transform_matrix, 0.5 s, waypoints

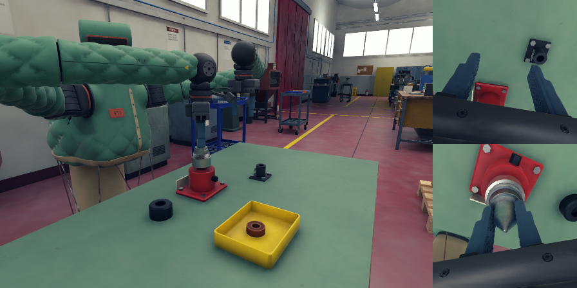R 695 -131 158, -1 -1 -100, 60 -80 0, 25. L 695 118 217, 0 0 -100, 100 -2 0, 60. Base. Camera 1147 -707 337, -55 80 -25, 82 57 -1
right matrix: 0.803 0.595 -0.008 0.695 0.595 -0.804 -0.008 -0.131 -0.011 0.001 -1.000 0.158; gripper: 0.025
left matrix: 0.018 1.000 -0.002 0.695 1.000 -0.018 -0.003 0.118 -0.003 -0.002 -1.000 0.217; gripper: 0.060
base: 0.000 0.000 0.000

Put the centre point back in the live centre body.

right matrix: 0.803 0.596 -0.008 0.694 0.596 -0.803 -0.007 -0.130 -0.011 0.001 -1.000 0.157; gripper: 0.050
